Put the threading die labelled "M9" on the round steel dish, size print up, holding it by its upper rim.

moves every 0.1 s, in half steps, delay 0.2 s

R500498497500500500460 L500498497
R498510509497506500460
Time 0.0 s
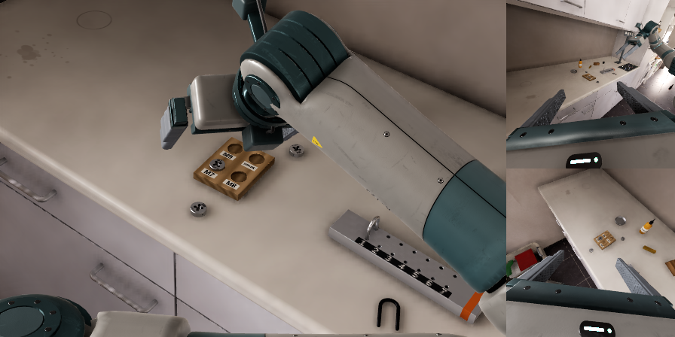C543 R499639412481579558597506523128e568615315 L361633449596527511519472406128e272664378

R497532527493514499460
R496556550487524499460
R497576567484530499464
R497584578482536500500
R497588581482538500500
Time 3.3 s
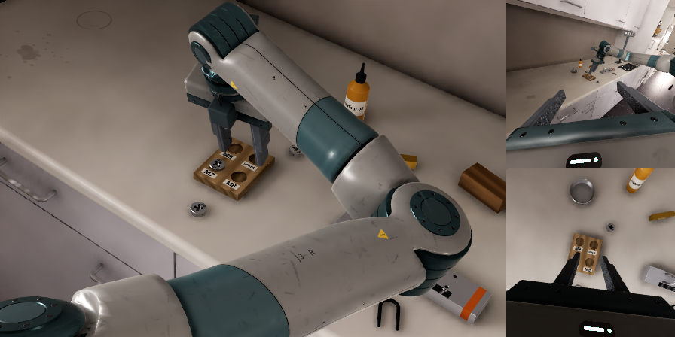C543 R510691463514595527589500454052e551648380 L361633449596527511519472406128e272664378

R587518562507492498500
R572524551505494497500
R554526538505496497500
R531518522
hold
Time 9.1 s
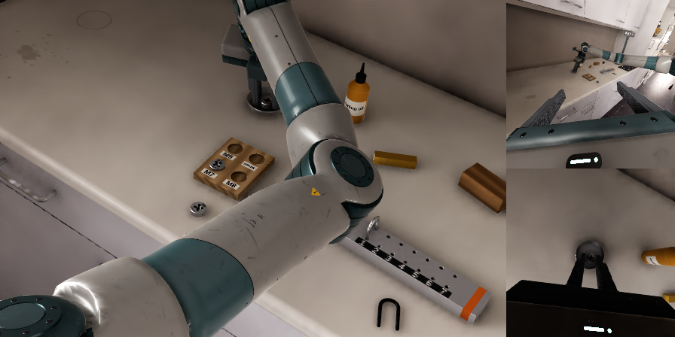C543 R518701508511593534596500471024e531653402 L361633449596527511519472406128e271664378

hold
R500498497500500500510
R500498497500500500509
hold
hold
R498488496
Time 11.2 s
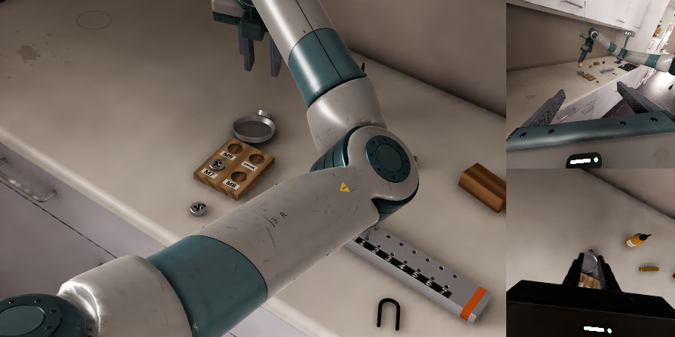C543 R514673493510593534596500471033e539642398 L361633449596527511519472406128e272664378

hold
R502514504507502498511
R506532511515504495500
R510552519524508492500
R513562525528508490500
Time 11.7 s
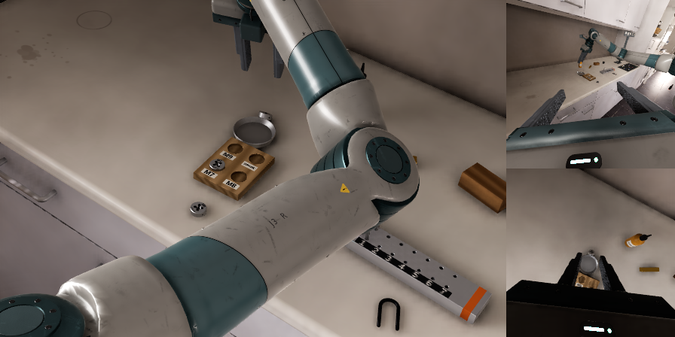C543 R515675494512592537595500470044e539644396 L361633449596527511519472406128e272664378

R511570526531510490500
R511570523532510488500
R507562517528508490500
R503550508524506492500
R501530501
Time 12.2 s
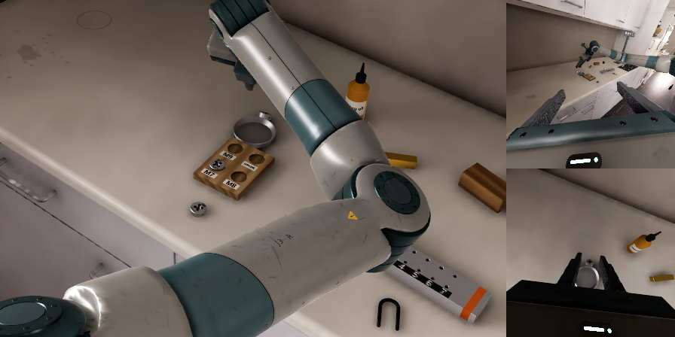C543 R517689499521582553593500463044e543651391 L361633449596527511519472406128e271664378

hold
hold
hold
hold
R501512499e497500503
R501526499
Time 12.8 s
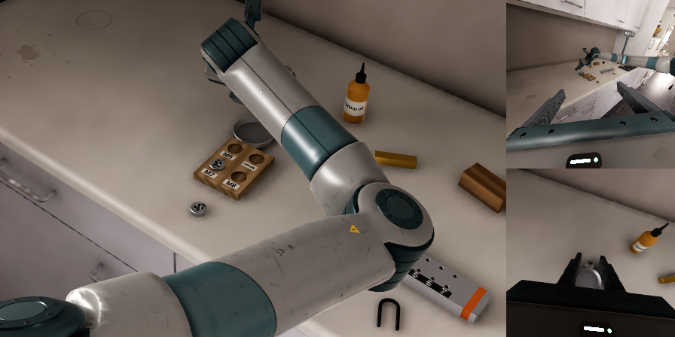C543 R518694500524577559592500462044e544655387 L361633449596527511519472406128e272664378

R501534499
R500530497
R499520499
R499510499
R499504499
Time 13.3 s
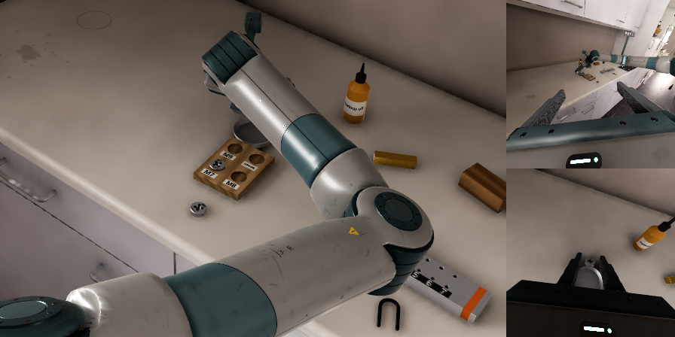C543 R518700500524577559592500462044e544656387 L361633449596527511519472406128e272664378

hold
hold
hold
R498498496500500500460
R498498496500500500460
R500498497500500500475
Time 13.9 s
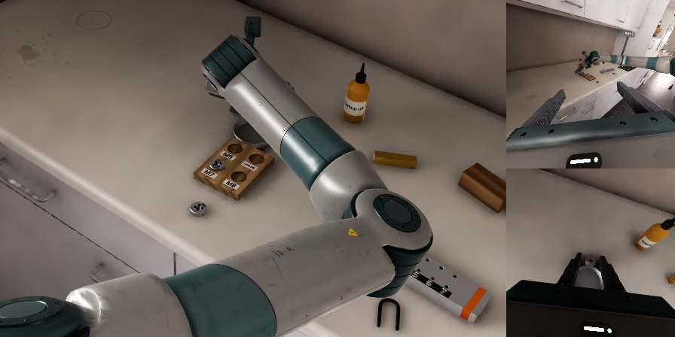C543 R518702501524577559592500462044e544657387 L361633449596527511519472406128e272664378

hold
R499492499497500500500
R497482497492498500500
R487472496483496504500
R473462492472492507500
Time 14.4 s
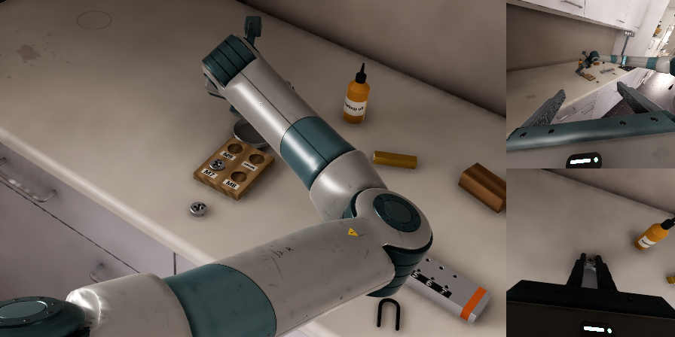C543 R518701500524578558592500462024e544657387 L361633449596527511519472406128e272664378

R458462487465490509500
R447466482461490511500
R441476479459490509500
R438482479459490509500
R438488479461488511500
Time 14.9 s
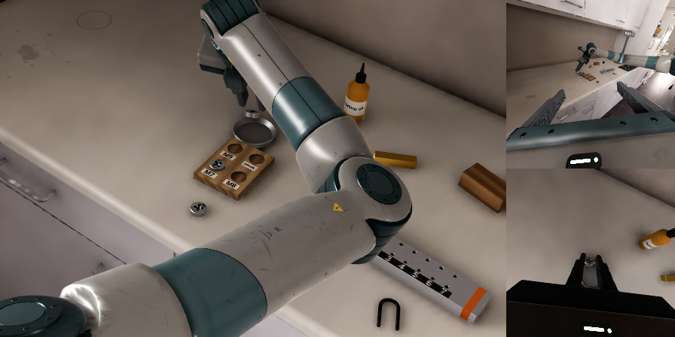C543 R511695498516590541595497468017e538653395 L361633449596527511519472406128e272664378

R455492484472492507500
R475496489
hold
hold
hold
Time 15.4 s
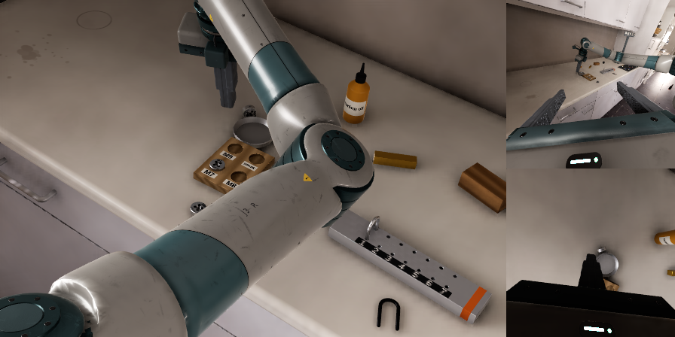C543 R501693496509597521597496474000e528649405 L361633449596527511519472406128e271664378

R500498497503498500540
R503498500508494500540
R507496504518488500529
R513496506527482503500
R515494508534476504500
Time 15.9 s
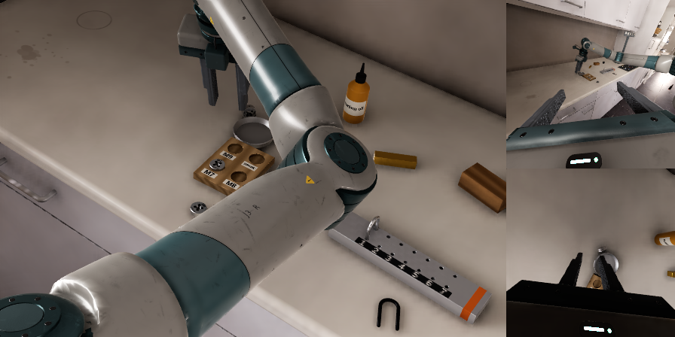C543 R501693496509597524597497476044e529649405 L361633449596527511519472406128e271664378

R517494508538474502500
R516494509538474502500
R516494509538474502500
R516494509540472503500
R516494509540472503500
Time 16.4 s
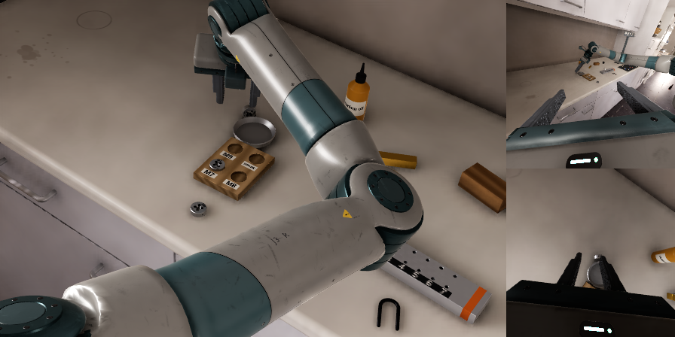C543 R505693498501587549600502494044e541652392 L361633449596527511519472406128e271664378

R517494508541472502500
R516498506541472502500
R516500506538474502500
R512504505533478502500
R506504503527482503500
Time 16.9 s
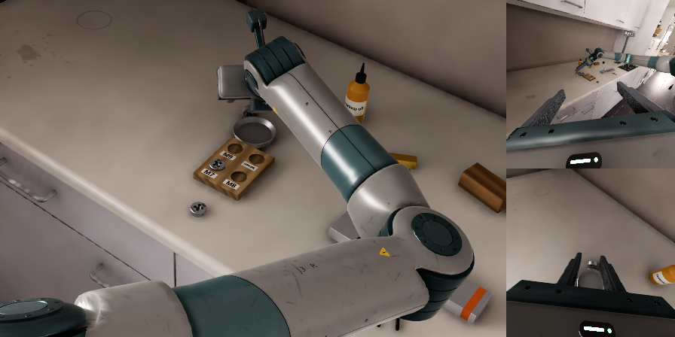C543 R509693500487569571599502515044e552653376 L361633449596527511519472406128e272664378

R501502499517488502500
hold
hold
hold
R499498499
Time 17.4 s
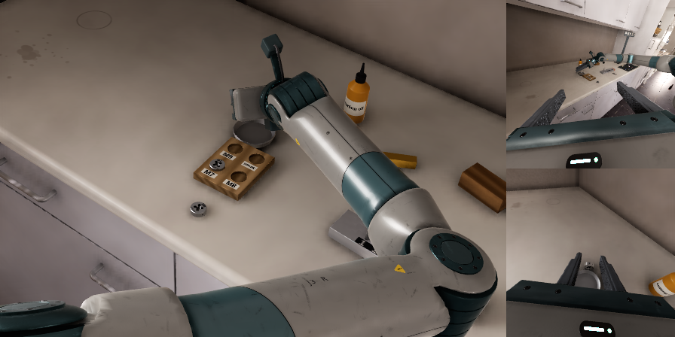C543 R510694501479557579597500526044e556653368 L361633449596527511519472406128e272664378

R499500499
R497512500
R497526500
R497530500
R497526500
R499518499
R497510497
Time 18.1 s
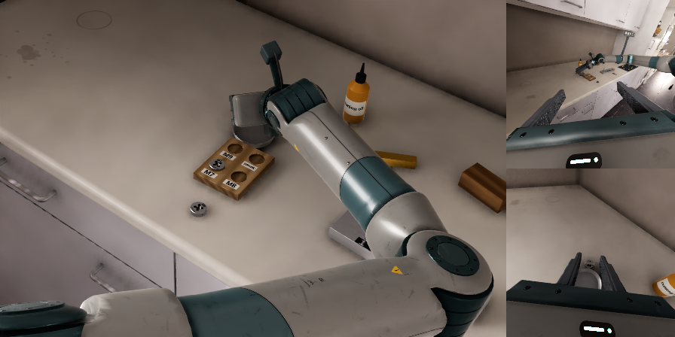C543 R510698501479558579597500526044e556655369 L361633449596527511519472406128e272664378

R498504496
hold
hold
hold
R499498499500500500460
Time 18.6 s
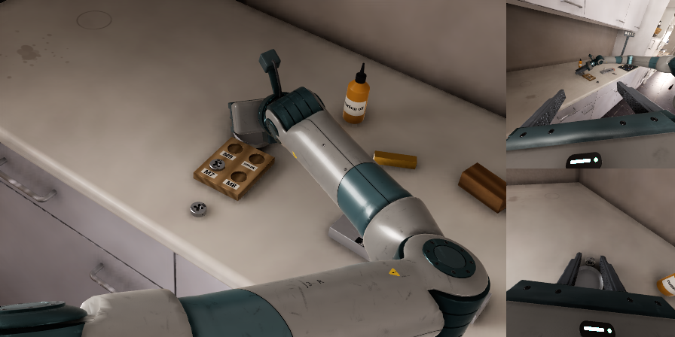C543 R510700501479557579597500526044e556656369 L361633449596527511519472406128e272664378

R499498499500500500460
R499498499501500499460
R499496499501500499490
R497496497500500500490
R497496497500500500490
hold
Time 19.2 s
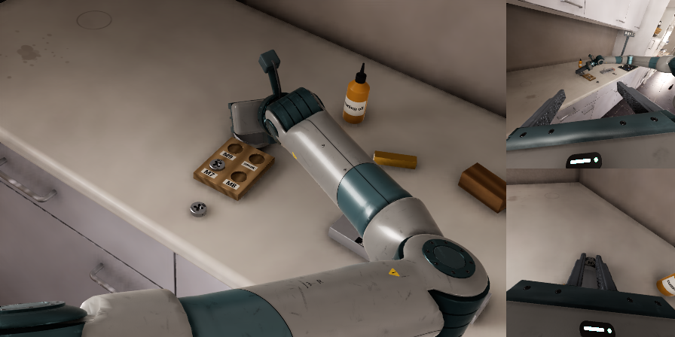C543 R510700501479557579597500526024e555656369 L361633449596527511519472406128e272664378

hold
R500498497
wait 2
R499492499493502499500
R496486502484504497500
R489480503473506497500
R482478502464506495500
R474480499460506494500
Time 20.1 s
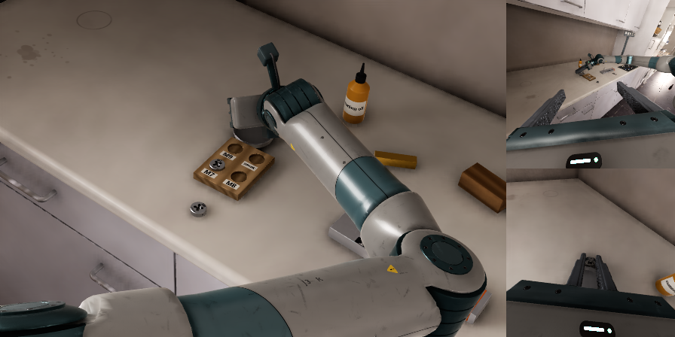C543 R509699502481564575597501524024e554655372 L361633449596527511519472406128e272664378

R470484495456506493500
R467486492456508493500
R468490490456508493500
R467494489457508494500
R467496489457508494500
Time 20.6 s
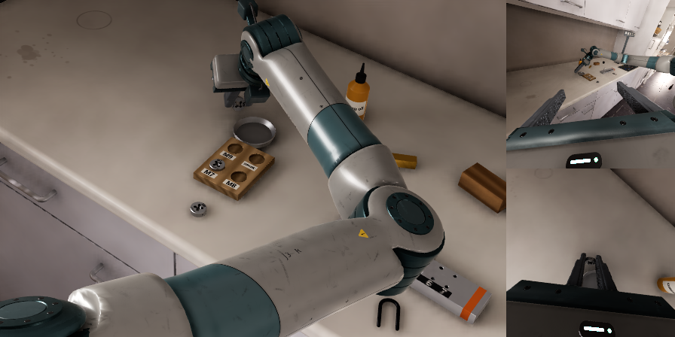C543 R504697502487583554598503519024e546654385 L361633449596527511519472406128e272664378

R468500488456508493500
R468500488456508493500
R468502488457506491500
R468502488459506492500
R469504486459508492500
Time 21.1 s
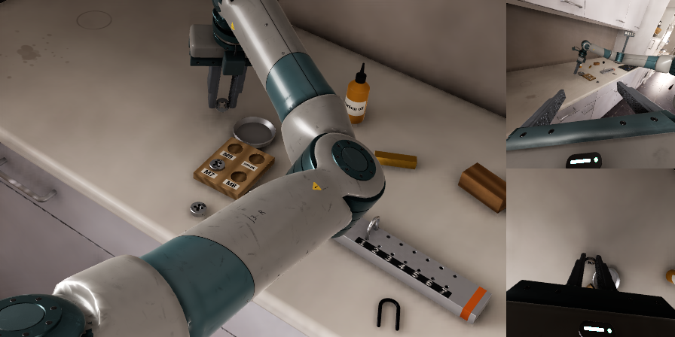C543 R497697500494598521599504511024e528649406 L361633449596527511519472406128e271664378

R469506486459508492500
R469508486457508494500
R471508487459508492500
R475506489464506492500
R480504490471504493500
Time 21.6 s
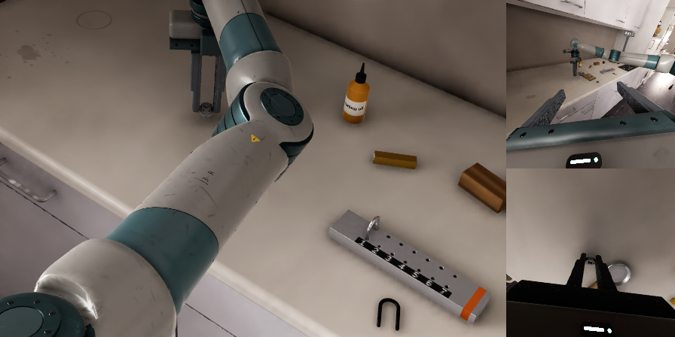C543 R490699497498599488600503504024e505642421 L361633449596527511519472406128e271664378

hold
hold
R501500493
R501500493500500500500
hold
